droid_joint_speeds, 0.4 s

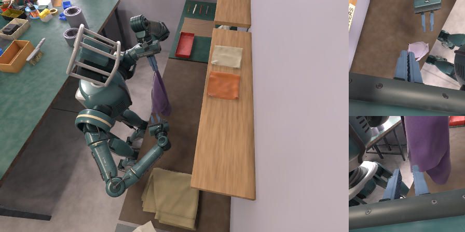R joints 61 54 -67 115 146 -64 -74, 313 -52 972, -45 86 -25, 89 46 -3, 22. L joints 123 26 -53 100 116 -112 -173, 314 62 1252, 32 -28 -90, -94 -17 -28, 2. Torso joints 308. Base. Camera 524 -611 1929, -9 52 -85, 99 17 0

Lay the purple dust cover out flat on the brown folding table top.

[0.02, -0.10, -0.10, 0.10, -0.08, 0.18, 0.32, 0.80, 0.00, 0.00, 0.00, 0.00, 0.00, 0.00, 0.00, 0.96, 0.000, 0.000, 0.000, 0.000]
